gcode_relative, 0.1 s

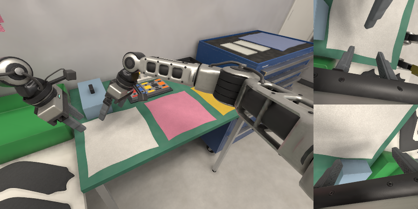R 560 -9 97, 7 50 -86, -74 61 29, 110. L 503 94 126, 5 -37 -93, -99 -14 0, 49. Base. Head -20 40. Camera 120 -29 465, 72 -26 -64, -34 -94 0

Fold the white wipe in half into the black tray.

T1 G91 G1 X-5.5 Y-8.1 Z-0.8 A-4.4 B0.1 C4.0 S110.0
